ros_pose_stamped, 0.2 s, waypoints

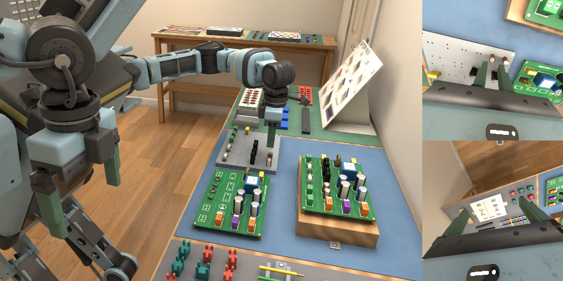R 380 -282 1118, 0 0 -100, 0 100 0, 110. L 537 343 932, 0 0 -100, 11 -99 0, 23. Base. Camera 664 -590 1423, -29 83 -47, 94 33 2
right_pose: {position: {x: 0.3798, y: -0.2821, z: 1.1183}, orientation: {x: 0.000, y: 1.000, z: 0.000, w: 0.001}}
right_gripper: {position: 0.1100}
left_pose: {position: {x: 0.5368, y: 0.3426, z: 0.9315}, orientation: {x: 0.998, y: 0.055, z: 0.000, w: 0.001}}
left_gripper: {position: 0.0233}
base: {forward: 0.0000, left: 0.0000, turn_left: 0.000}

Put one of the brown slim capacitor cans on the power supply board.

right_pose: {position: {x: 0.3800, y: -0.2822, z: 1.1182}, orientation: {x: 0.000, y: 1.000, z: 0.000, w: 0.001}}
left_pose: {position: {x: 0.5368, y: 0.3440, z: 0.9045}, orientation: {x: 0.998, y: 0.055, z: 0.000, w: 0.000}}
base: {forward: -0.0001, left: 0.0001, turn_left: 0.000}
